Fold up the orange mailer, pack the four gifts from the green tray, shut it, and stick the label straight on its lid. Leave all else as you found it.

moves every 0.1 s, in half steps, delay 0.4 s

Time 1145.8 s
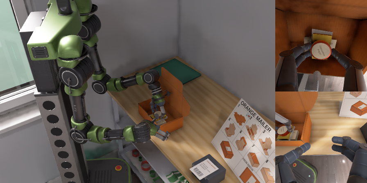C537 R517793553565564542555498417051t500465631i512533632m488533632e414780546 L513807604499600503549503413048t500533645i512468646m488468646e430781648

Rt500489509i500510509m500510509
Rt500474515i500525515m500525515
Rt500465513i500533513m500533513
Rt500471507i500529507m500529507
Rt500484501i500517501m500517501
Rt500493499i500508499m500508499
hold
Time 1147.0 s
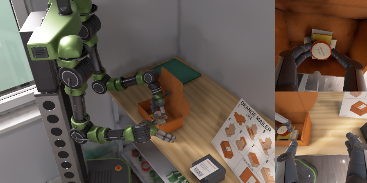C537 R517793553565564542555498417126t500425646i512574646m488574646e414780546 L513807604499600502549503413048t500533645i512468646m488468646e430781649

Rt500511500i500489500m500489500 L496478500t500504500i500496500m500496500
Rt500511500i500488500m500489500 L493460499t500507500i500493500m500493500
Rt500510500i500489500m500489500 L484450498504500494500
Rt500510500i500488500m500489500 L471448497507500486500
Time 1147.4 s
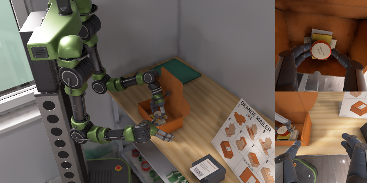C537 R517793553565564542555498417106t500438646i512560647m488560647e414781546 L513807604499600503549503413052t500535645i512466646m488466646e430781649

Rt500510500i500488500m500488500 L455452494511500478500
Rt500510500i500488500m500488500 L446458494514500475500
Rt500511500i500488500m500488500 L457472496511500480500
Rt500511500i500488500m500488500 L476486499
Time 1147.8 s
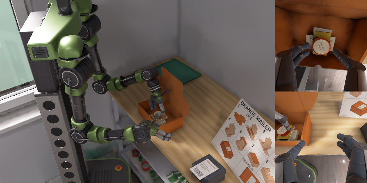C537 R517793553565564542555498417080t500450646i512547647m488547647e414780546 L511800604502600504549503413065t500542645i512460646m488460646e429781648

Rt500512500i500495500m500494500
Rt500506500i500495500m500495500
Rt500506500i500497500m500496500 L498498501
Rt500506498i500494499m500494499
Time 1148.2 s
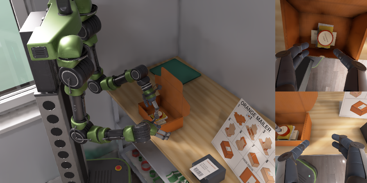C537 R517793553565564542555498417054t500463646i512533647m488534647e414780546 L504795603514598511550503413066t500542645i512460646m488459646e423781651

Rt500503500i500498500m500497500
Rt500501500m500499500
R496498501 L496500501
hold
